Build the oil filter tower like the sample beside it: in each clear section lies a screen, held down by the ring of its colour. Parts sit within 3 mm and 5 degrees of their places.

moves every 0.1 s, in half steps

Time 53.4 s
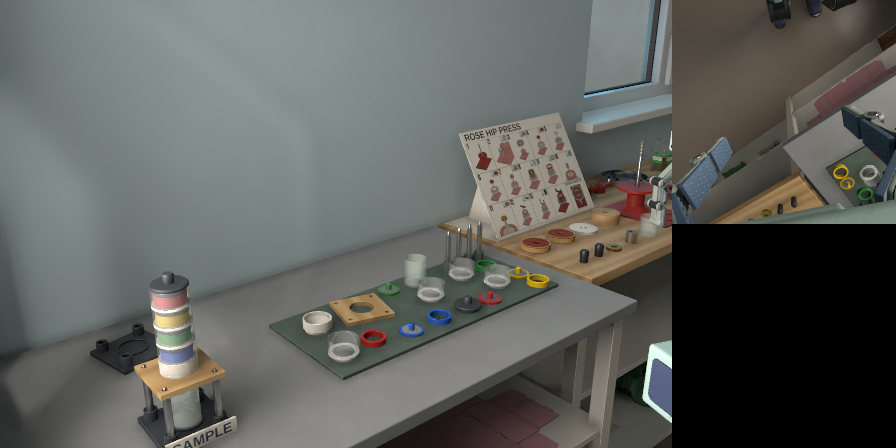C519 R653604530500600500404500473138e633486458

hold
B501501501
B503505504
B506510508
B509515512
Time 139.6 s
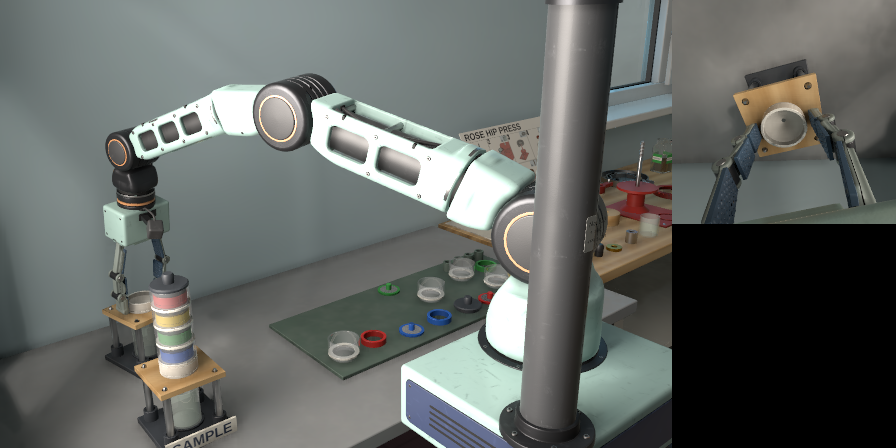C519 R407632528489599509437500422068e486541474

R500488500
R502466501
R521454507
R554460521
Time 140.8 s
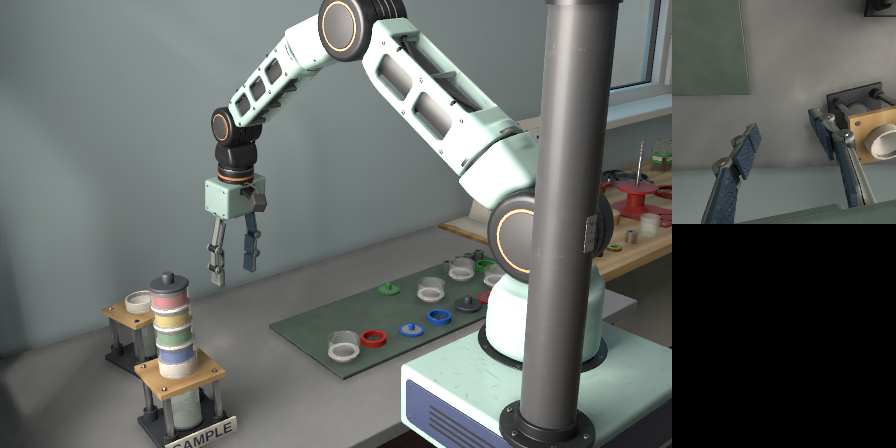C519 R450627543488599510437500422069e509513481

R600512537
R600510537
R600510536
R600510536498500499500
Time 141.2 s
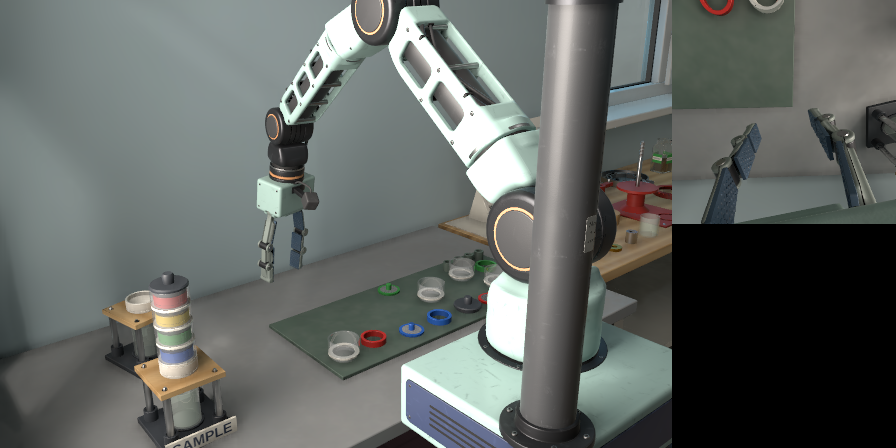C519 R472629552489599510437500422069e521509485

R599512535
R600512537
R600510537
R600510537
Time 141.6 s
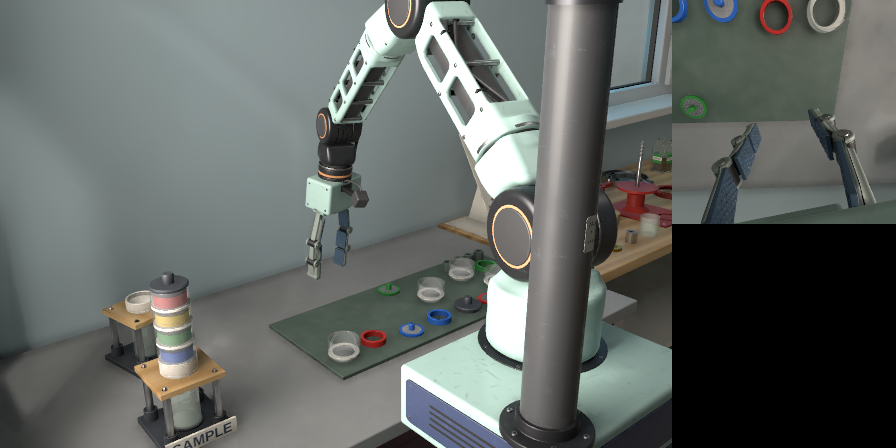C519 R494631560489599509437500422069e532508490

R599510535
R599512535
R600512536
R600510536
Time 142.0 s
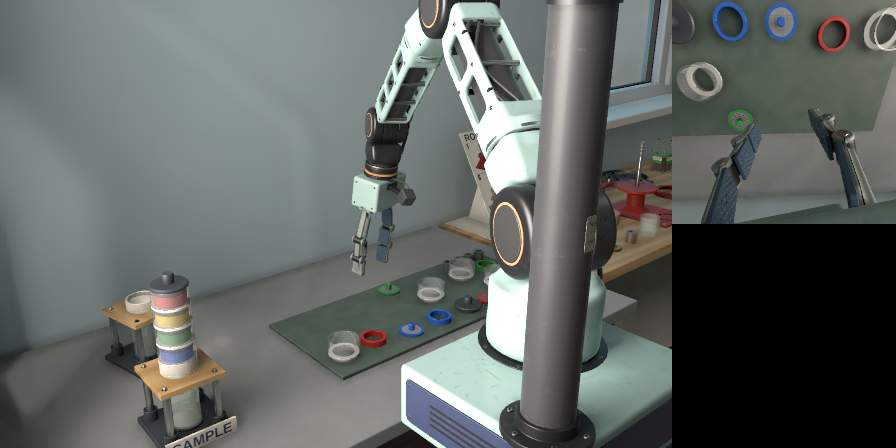C519 R513634567489599509437500422069e543509495

R602510536
R600510537e542518519
R598512537
R600512537
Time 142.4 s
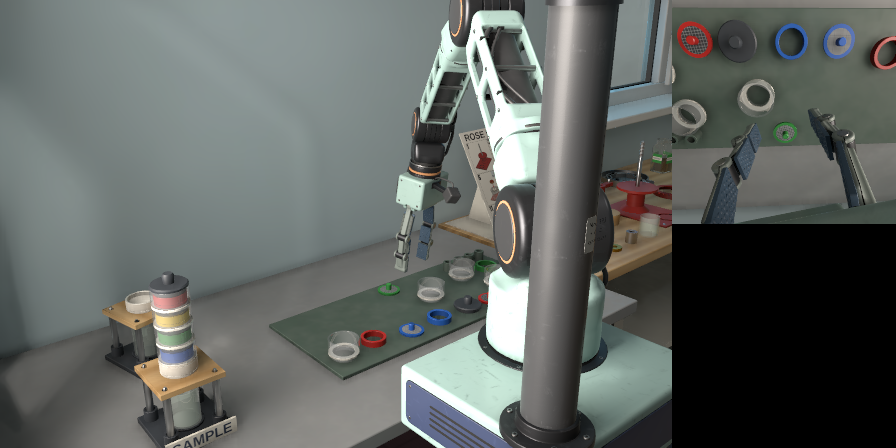C519 R538636575489599509437500422068e554513500

R600510537
R599510535
R600510537
R600512537
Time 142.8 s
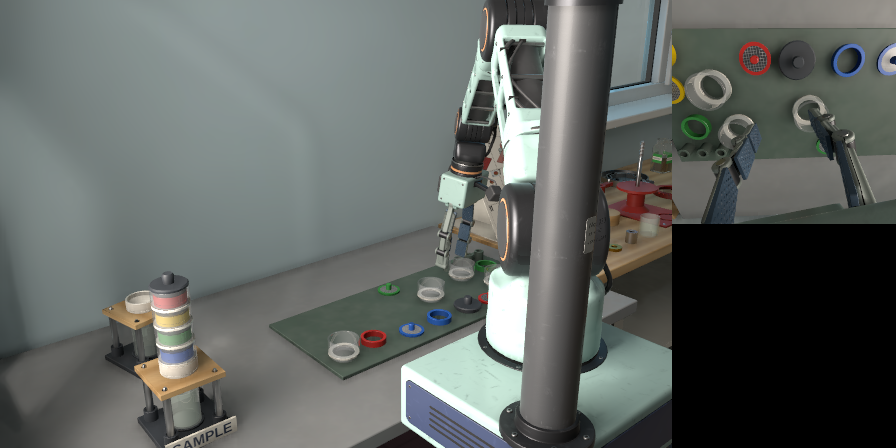C519 R560638584489599509437500422069e565520504

R600512537
R598510537
R583516530
R554524521
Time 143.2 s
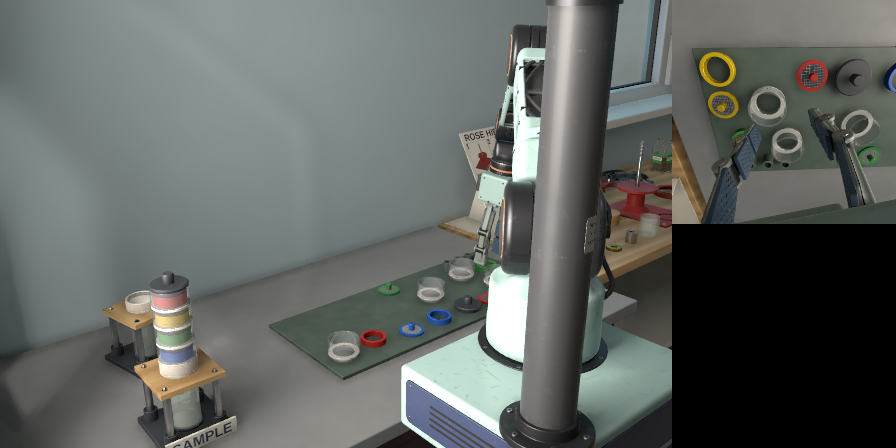C519 R580641591489599509437499422069e576530508

R527522513
hold
R503502499
hold
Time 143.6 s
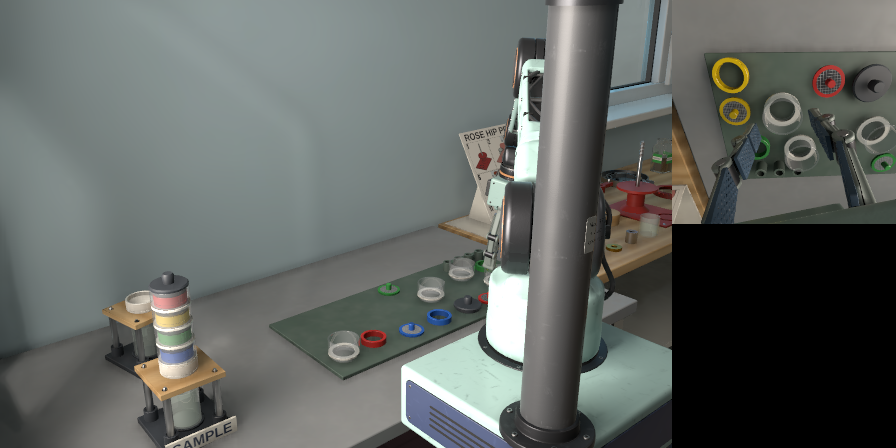C519 R584644593489599509437500422069e578534509

hold
R499518502
R499534502
R500538500
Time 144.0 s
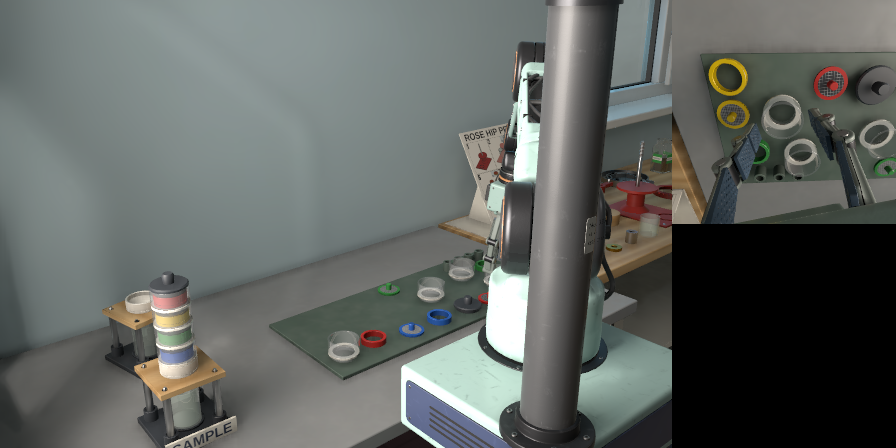C519 R584648593489599509437500422069e578536510

R502530501
R502520501
R500510500
R500504500
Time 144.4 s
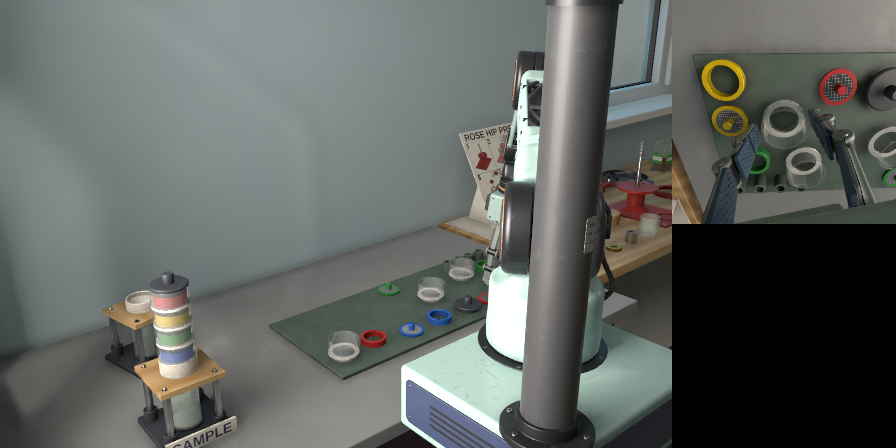C519 R584653593489599509437500422069e578539511

hold
R500500500
R500500500500500500486
R500500500
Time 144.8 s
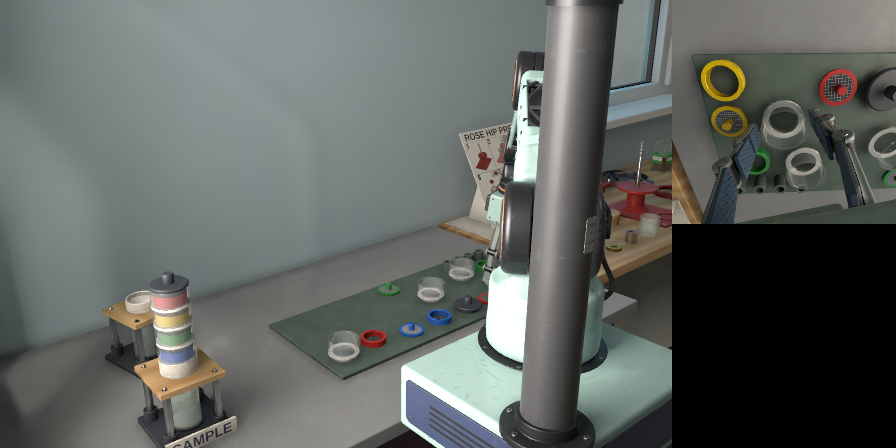C519 R584653593489599509437500422065e578539511

hold
hold
hold
hold
R496476498
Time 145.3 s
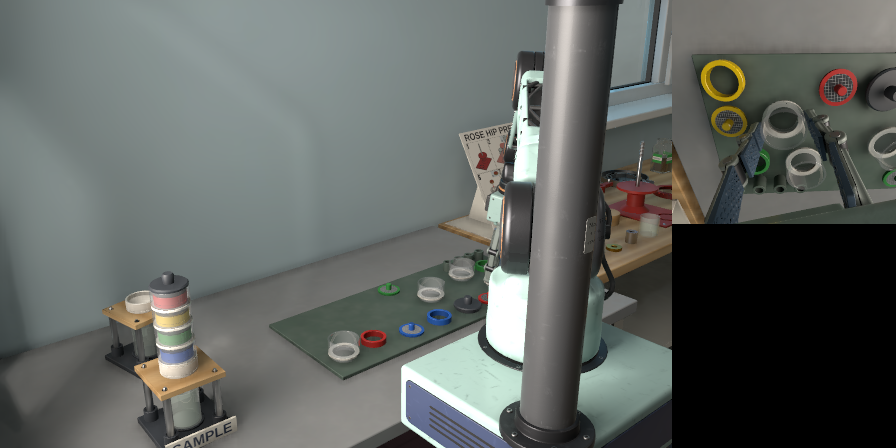C519 R584652593489599509437500422057e578539511

R487452494
R457442484
R427450473
R407460468
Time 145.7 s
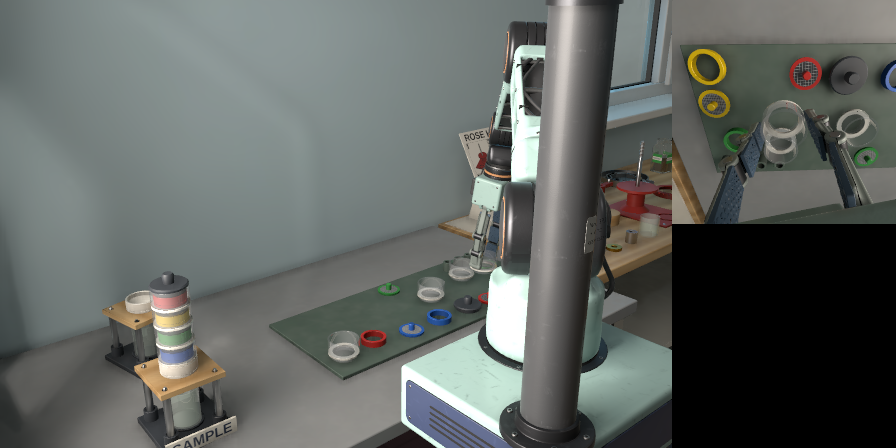C519 R573641589489599510437501422057e573528508

R402468463
R402472463
R404470464
R404470464
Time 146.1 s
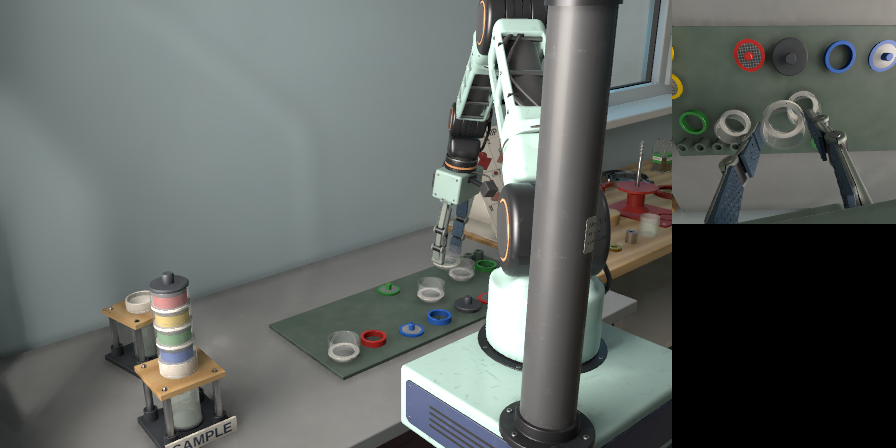C519 R552635581489599510437501422057e562516502

R403470466
R401470465
R402470463
R402470463
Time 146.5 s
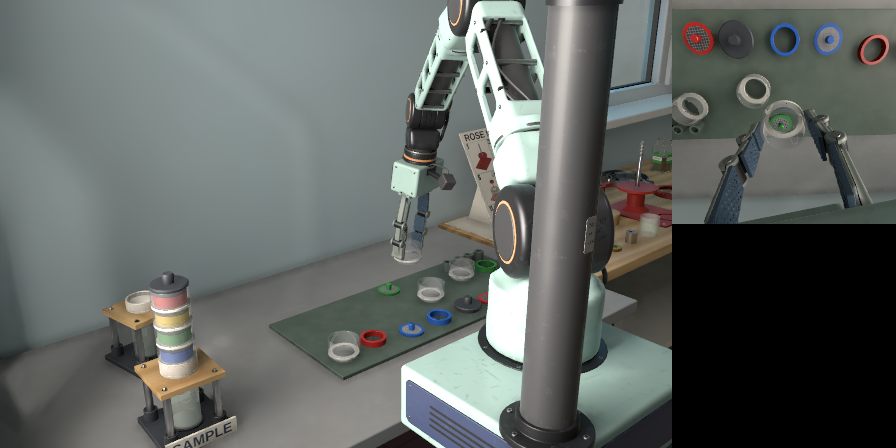C519 R530628573489599509437501422057e552509496

R404472464
R403474466
R401476465
R401476465
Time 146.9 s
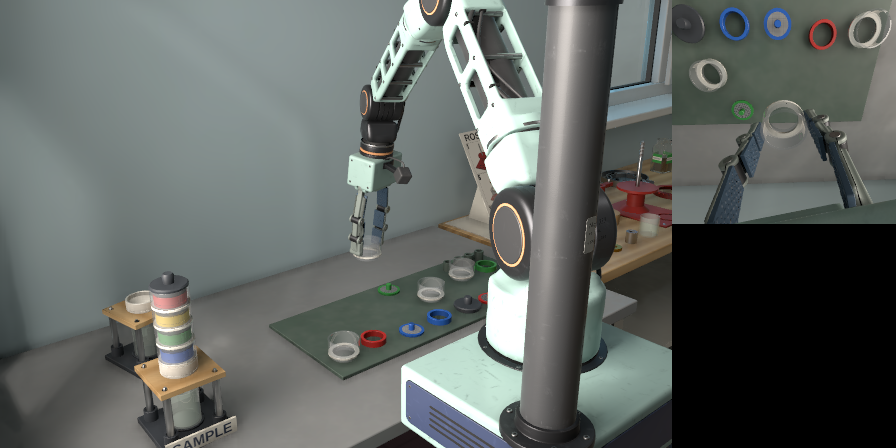C519 R508622565489599509437500422057e541504490

R400478463
R400482463
R400486464
R401490465
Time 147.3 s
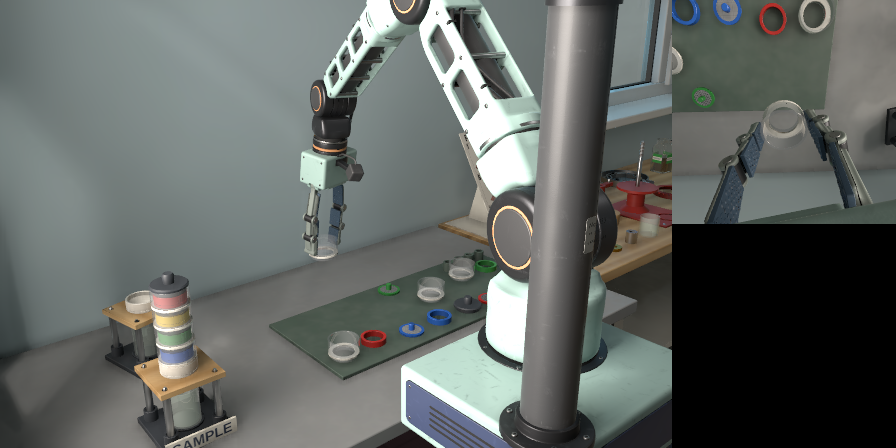C519 R486618557489599509437500422057e531503485

R400492464
R398496464
R400498464
R398498464
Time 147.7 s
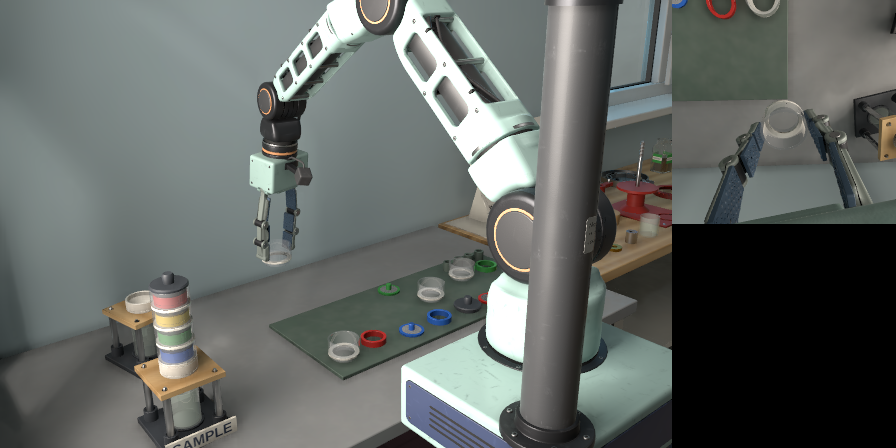C519 R464618549489599509437500422057e521506482

R400500463
R398500464
R400500464
R398500464
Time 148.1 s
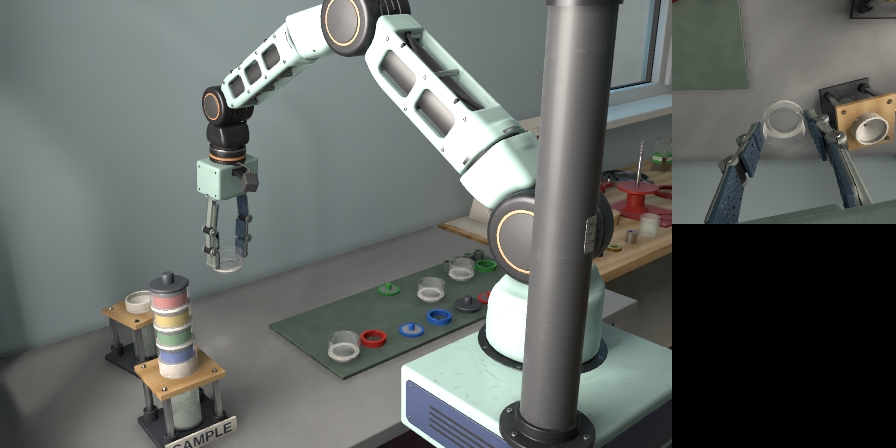C519 R442618541489599508437500422057e509512479

R399500462
R398500464
R400500464
R400500464
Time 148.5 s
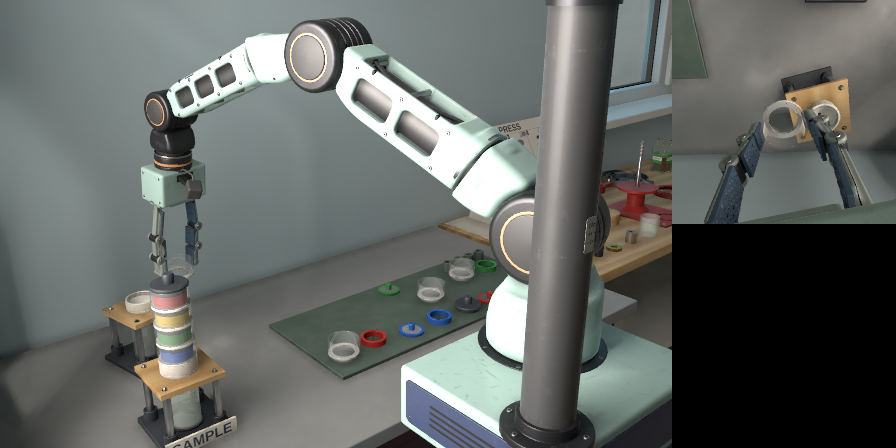C519 R423618534490599508437500422057e497523476

R404502464
R430514474
R458522487
R480516495501500503500
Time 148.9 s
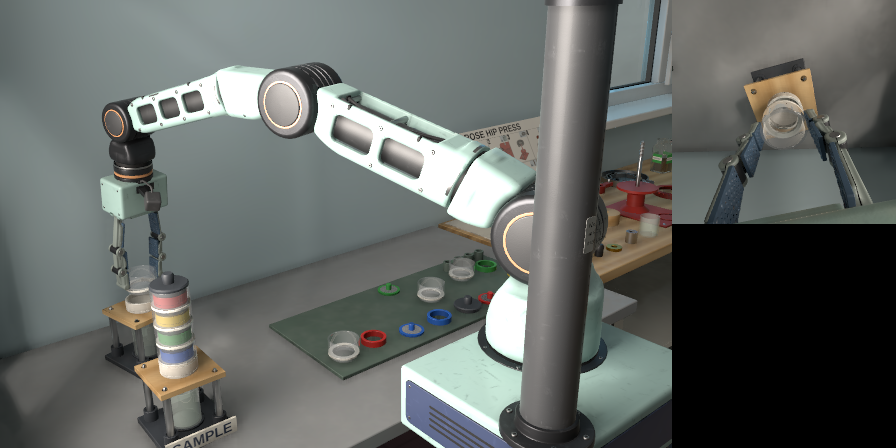C519 R407621528490599508437500422057e487537475

R494508499
hold
R501502503
hold
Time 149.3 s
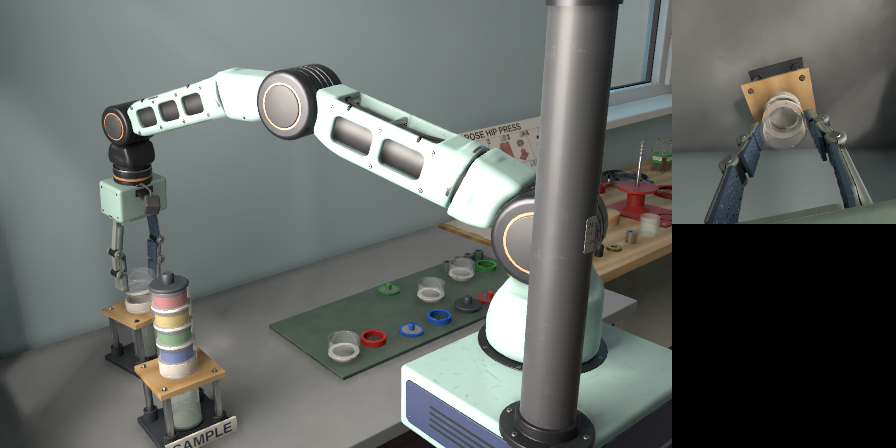C519 R406622528489599509437500422057e487537475

hold
hold
R500508500
R500516500
R500518500
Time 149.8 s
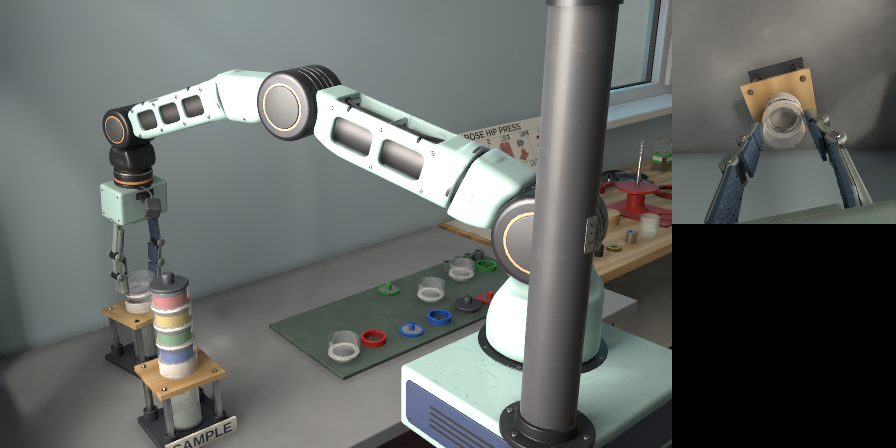C519 R406623528489599509437500422057e487538475

R500514500
R500512500
R501510498
hold
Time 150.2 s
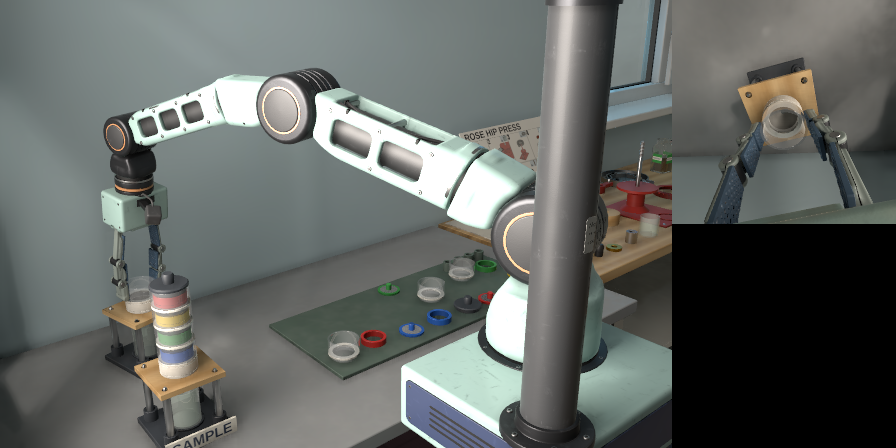C519 R406626528489599509437500422057e487539475

hold
hold
R500504500501500498511
hold
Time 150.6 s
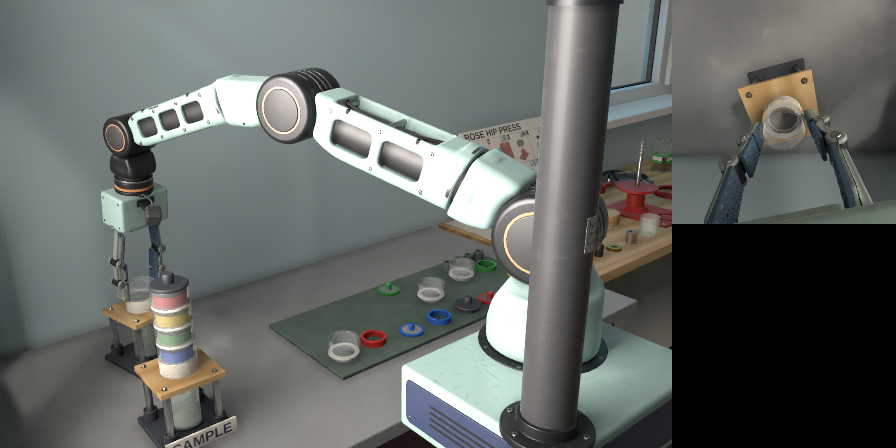C519 R406626527489599509437500422061e487539475

hold
hold
R500494500
R500478500
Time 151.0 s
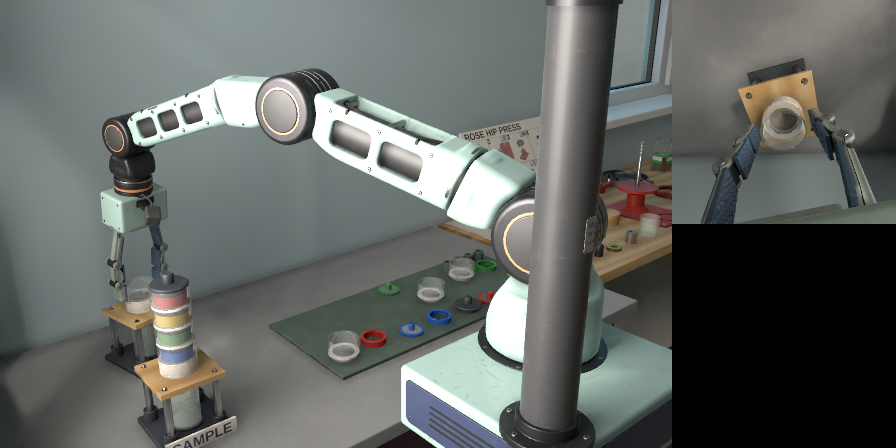C519 R406626527489599509437500422068e486539475

R502458501
R516448503
R536450503500500500491
R567470507
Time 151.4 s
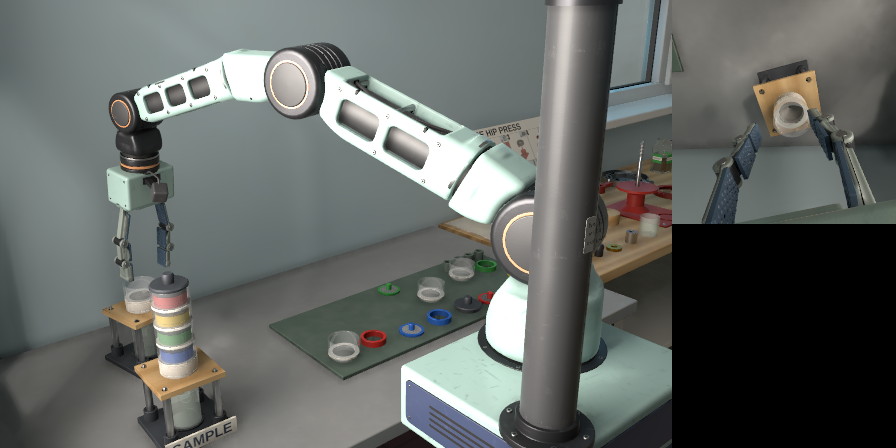C519 R412615528489599509437500422063e490530474

R591492509500500500486
R603502510
R603502510498500499493
R603504510
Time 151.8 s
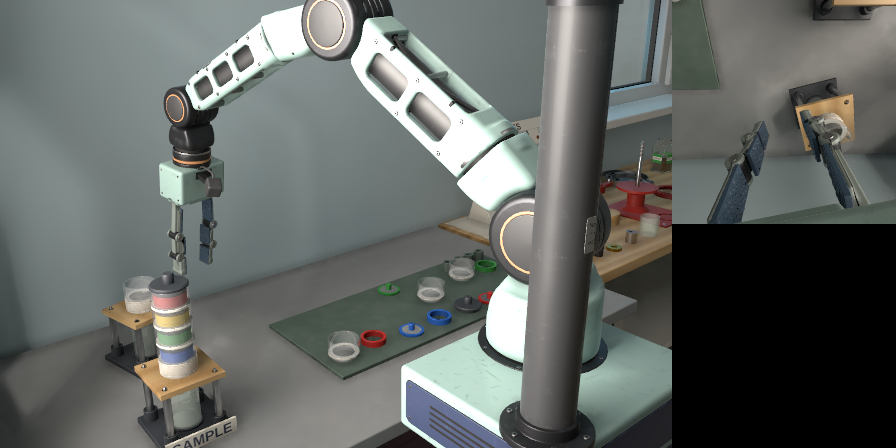C519 R434615531488599509437500422047e503512473

R603506510498500499494
R603504510
R603504510499500497494
R603508510
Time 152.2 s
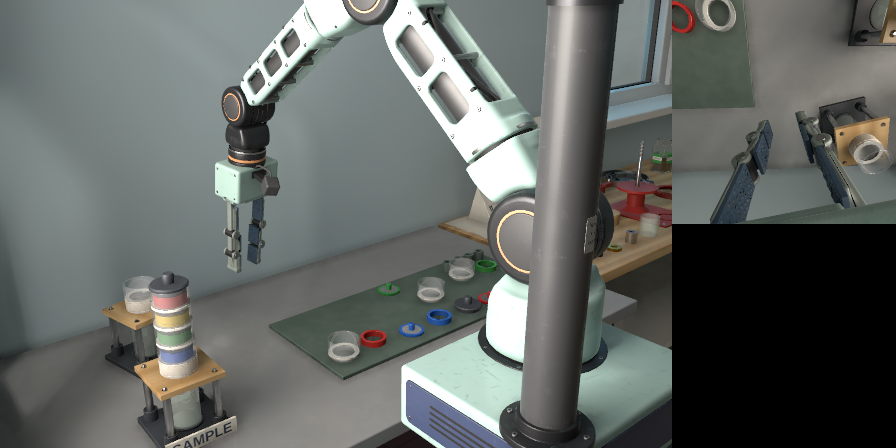C519 R457616533489599509437500422036e516502473

R601512511499500497495
R602516512
R601520510500500500497
R599524511
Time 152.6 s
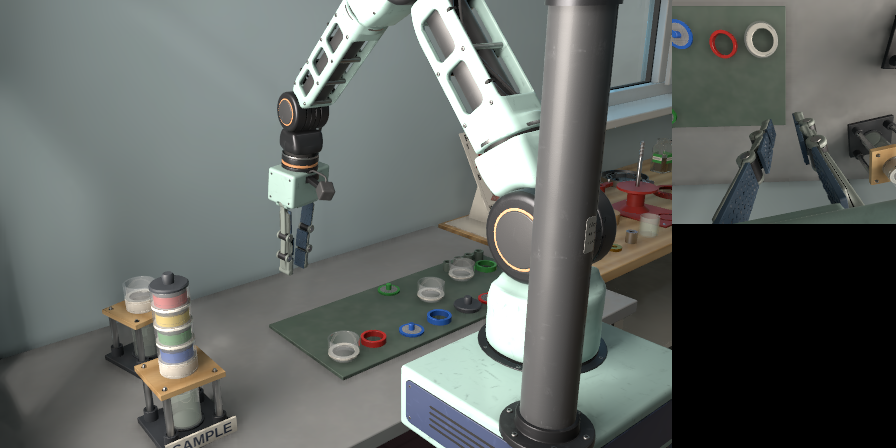C519 R479620536488599509437500422028e527496473

R599528511
R597534510
R594538511499500497496
R592542510
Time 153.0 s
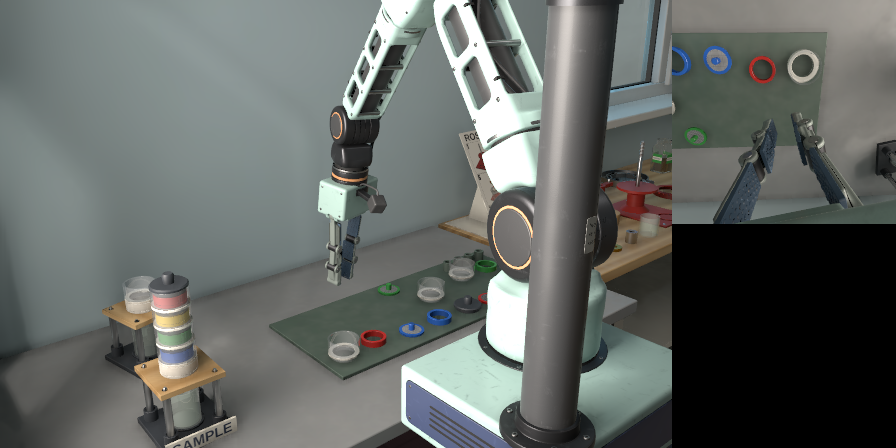C519 R500628538489599509437500422024e536495477

R592546510
R592548510
R590550511
R588548510500500500500
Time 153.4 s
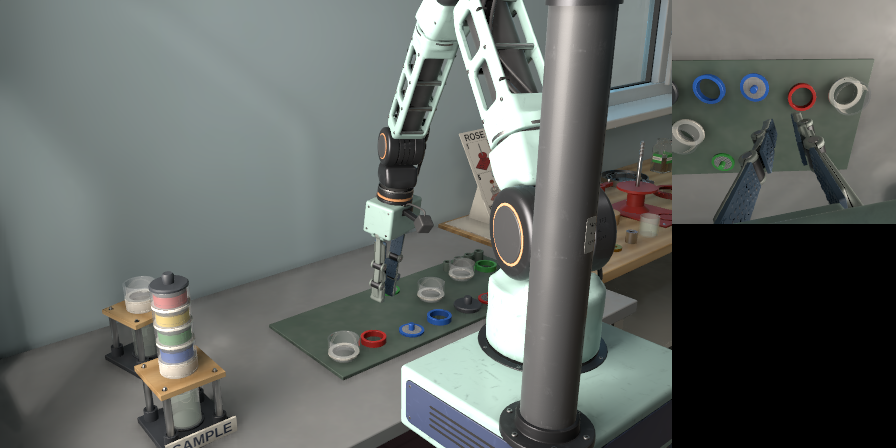C519 R520639540489599509437500422024e544498483

R584548510
R558544507
R532538502
R513522500
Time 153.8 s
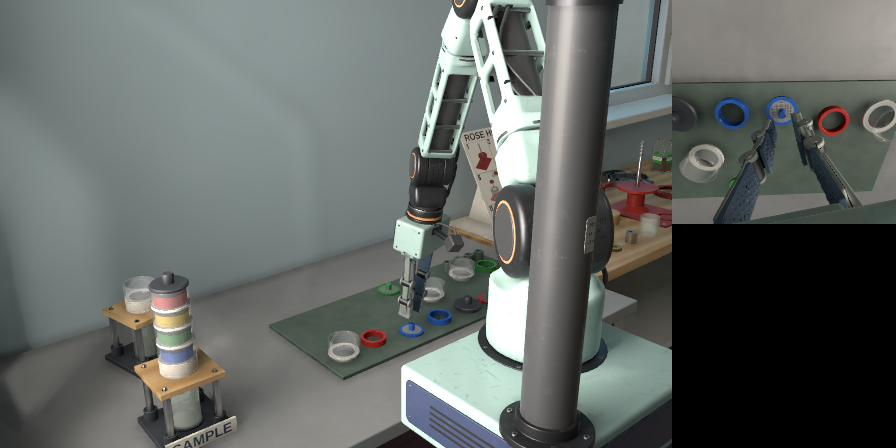C519 R531648541489599509437500422024e552503490

hold
R500500500
hold
R500502500
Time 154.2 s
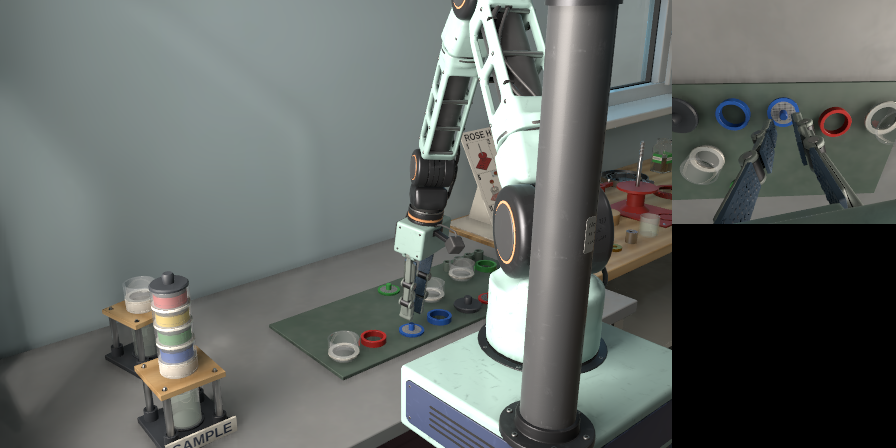C519 R532648541489599509437500422024e552503491

R500514500
R497526501
R497530501
R499526502
